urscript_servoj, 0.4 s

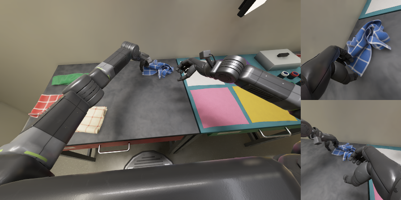R joints 50 67 -55 123 51 -46 79, 470 -186 1012, 14 60 -79, 99 -14 6, 46, tips 15 16 124, 21 78 125, 4 78 125, -13 78 122, -28 80 110. L joints 69 -1 -61 36 53 -50 -5, 674 -21 888, 6 4 -100, -80 60 -3, 34, tips 15 -23 125, 21 -71 126, 4 -72 125, -12 -72 122, -28 -74 109. Torso joints 333. Base. Head -5 56. Camera 71 -9 1412, 54 -5 -84, -9 -100 0
servoj([0.8729, 1.1678, -0.9565, 2.1446, 0.8986, -0.8061, 1.3862]) # right
rq_move(132) # right
set_thumb([0.015, 0.016, 0.124]) # right
set_index([0.021, 0.078, 0.125]) # right
set_middle([0.004, 0.078, 0.125]) # right
set_ring([-0.013, 0.078, 0.122]) # right
set_little([-0.028, 0.080, 0.110]) # right
servoj([1.2084, -0.0255, -1.0697, 0.6343, 0.9312, -0.8661, -0.0922]) # left
rq_move(165) # left
set_thumb([0.015, -0.023, 0.125]) # left
set_index([0.021, -0.071, 0.126]) # left
set_middle([0.004, -0.072, 0.125]) # left
set_ring([-0.012, -0.072, 0.122]) # left
set_little([-0.028, -0.074, 0.109]) # left
set_torso([0.333])
set_base([0.000, 0.000, 0.0000])
set_head([-0.0875, 0.9759])

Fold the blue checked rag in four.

servoj([0.8388, 1.1857, -0.9406, 2.1656, 0.8691, -0.7806, 1.4562]) # right
set_little([-0.028, 0.080, 0.109]) # right
servoj([1.2233, -0.0804, -1.0617, 0.5161, 0.9550, -0.8270, -0.1788]) # left
rq_move(166) # left
set_thumb([0.015, -0.022, 0.125]) # left
set_little([-0.028, -0.073, 0.109]) # left
set_base([0.000, 0.000, -0.0002])
set_head([-0.0845, 0.9762])
